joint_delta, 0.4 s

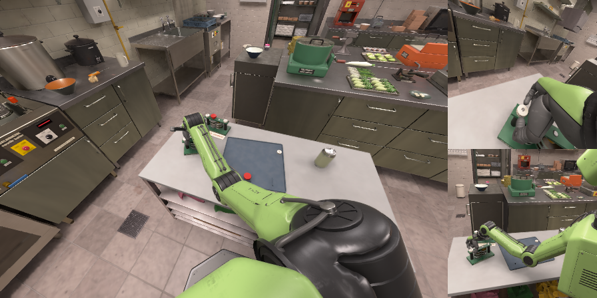R joints 40 -2 71 -73 19, 702 -125 75, 5 21 -98, 97 -24 0, 18, tips 17 24 107, 17 70 108, 6 44 73, -10 41 65. Torso joints 578. Head -28 49. Camera 119 -37 633, 58 -31 -75, -48 -88 0

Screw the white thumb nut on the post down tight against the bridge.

R514497483492421500t500500500i500500500m500500500r500500501
